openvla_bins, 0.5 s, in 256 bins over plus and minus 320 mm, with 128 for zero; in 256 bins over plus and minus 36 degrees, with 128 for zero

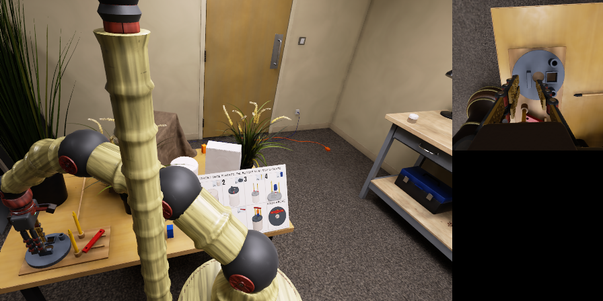R -683 341 945, -8 84 54, -29 -54 79, 37. Base. Camera 943, 7 -84 -54

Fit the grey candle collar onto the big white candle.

128 139 137 128 128 128 71 128 128 128
